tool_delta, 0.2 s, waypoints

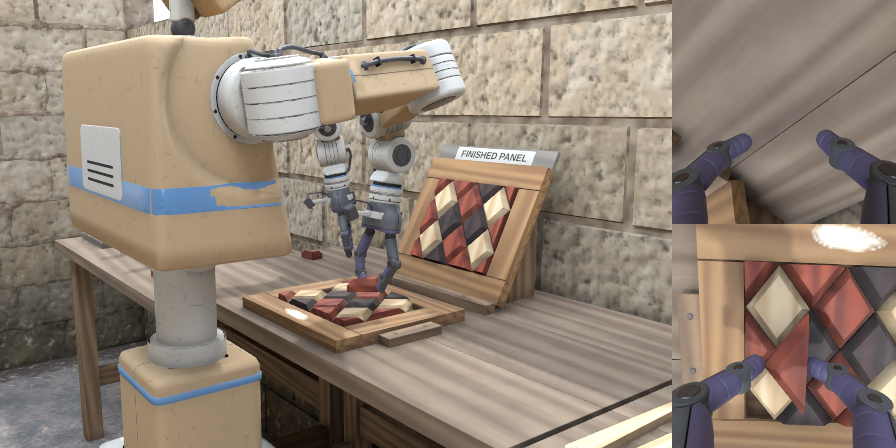R 65 330 1258, -15 98 -9, -57 -1 82, 33, tips 0 -24 146, 0 25 147. L 28 350 1657, 17 99 0, 6 -1 100, 55, tips 0 36 146, 0 -36 146. Base. Camera 487, 0 17 98, 100 1 0

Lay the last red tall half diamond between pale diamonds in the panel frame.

R501504499501500500485t500502500i500497499 L503503501500500500499t500500500i500500500 B499544499
